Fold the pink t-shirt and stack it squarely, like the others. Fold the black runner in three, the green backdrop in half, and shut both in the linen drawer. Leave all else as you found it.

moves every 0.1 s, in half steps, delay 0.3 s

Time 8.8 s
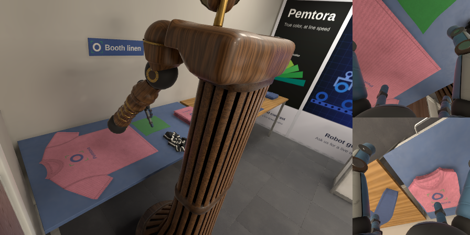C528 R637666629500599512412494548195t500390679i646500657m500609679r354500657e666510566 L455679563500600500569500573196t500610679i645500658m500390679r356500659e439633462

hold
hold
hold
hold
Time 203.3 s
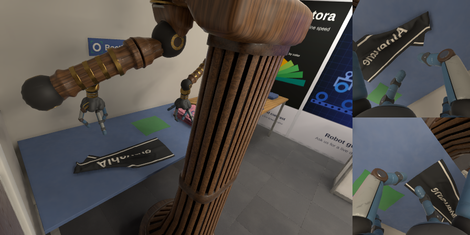C528 R531666558500600500427500432033t500474679i646500657m500526679r354500657e594538618 L399649482499600500427499432047t500533679i646500657m500467678r354500657e406562379

L586444545
L581452541
L572460536
L558470526
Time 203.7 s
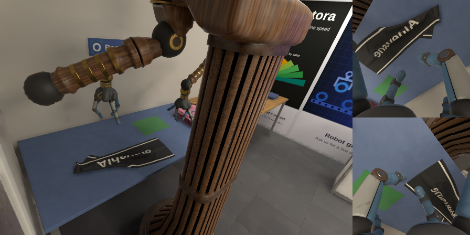C528 R531666558500600500427500432033t500474679i646500657m500526679r354500657e594538618 L416636491499600500427499432047t500533679i646500657m500467678r354500657e402562388

L541480519
L522490509
hold
hold
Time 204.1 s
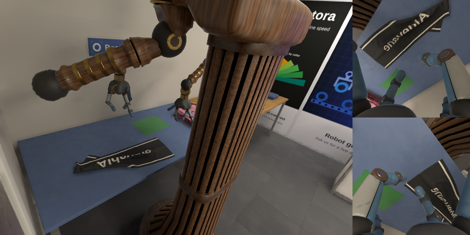C528 R532666558500600500427500432033t500474679i646500657m500526679r354500657e594538618 L431627499499600500427499432047t500533679i646500657m500467678r354500657e399564400

hold
hold
hold
hold
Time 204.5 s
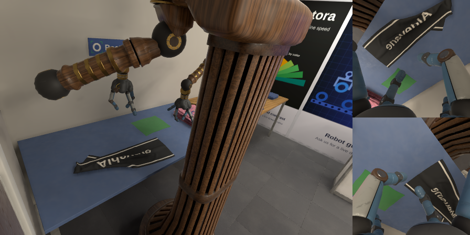C528 R532666558500600500427500432033t500474679i646500657m500526679r354500657e594538618 L433626500500600500427500432047t500533679i646500657m500467678r354500657e398565403

hold
B500500498
B498498493
B496496484
L504498499 B494494475
B493492467
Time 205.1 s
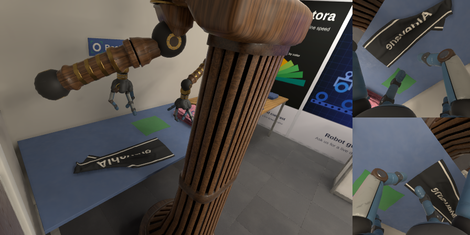C528 R532666558500600500427500432033t500474679i646500657m500526679r354500657e595538618 L433626501500600500427500432047t500533679i646500657m500467678r354500657e398565403

B491490460
B489489452
B487487445
B486486439
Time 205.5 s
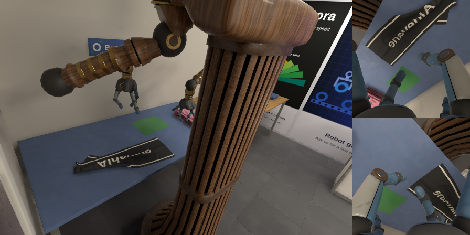C528 R542665559500600500422500437033t500474679i646500657m500526679r354500657e609538615 L440626509500600500422500437047t500533679i646500657m500467678r354500657e399565414

B484485434
B483484429
B482483425
B481482422
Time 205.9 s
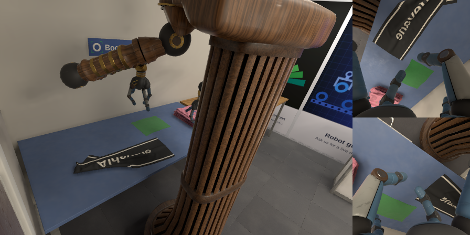C528 R568666559500600500413500451033t500474679i646500657m500526679r354500657e643538603 L458626526500600500413500451047t500533679i646500657m500467678r354500657e402565439

B481482420
B481482419
B481482418
B481482419
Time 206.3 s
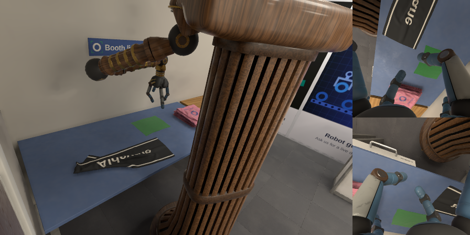C528 R602666552500600500404500472033t500474679i646500657m500526679r354500657e685538578 L488626545500600500404500472047t500533679i646500657m500467678r354500657e414565473

B481482420
B481482423
B482483426
B484484430
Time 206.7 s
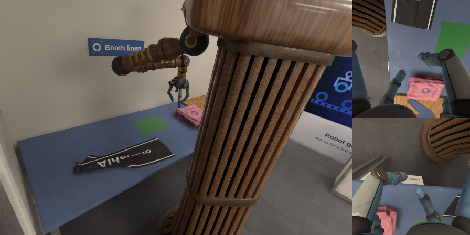C528 R641666533500600500400500499033t500474679i646500657m500526679r354500657e731538530 L529626558500600500400500499047t500533679i646500657m500467678r354500657e441565513

B485485435
B486487441
B488488447
B490489454
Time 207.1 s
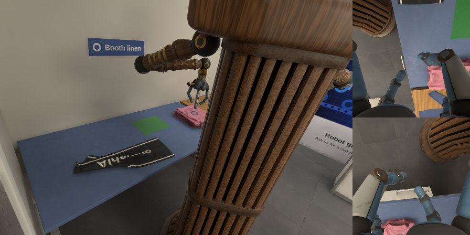C528 R664666514500600500402499519033t500474679i646500657m500526679r354500657e750538499 L560625559500600500402500519047t500533679i646500657m500467678r354500657e460565530

B491491462
B493493470
B495495477
B497497486
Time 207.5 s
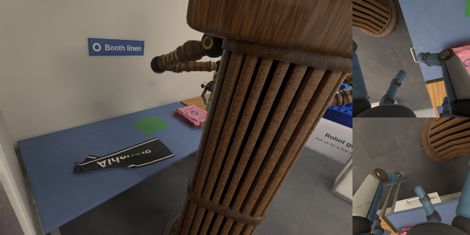C528 R681666494500600500406499535033t500474679i646500657m500526679r354500657e762538465 L585626557500600500406500535047t500533679i646500657m500467678r354500657e482564544

hold
hold
hold
hold
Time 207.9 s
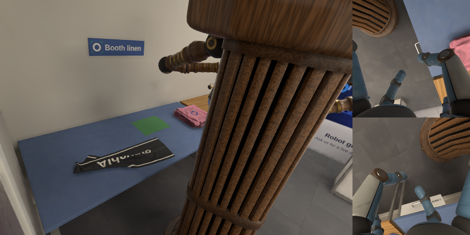C528 R687666485500600501409499541033t500474679i646500657m500526679r354500657e766538450 L596626554499600500409499542047t500533679i646500657m500467678r354500657e492564549

hold
hold
hold
hold
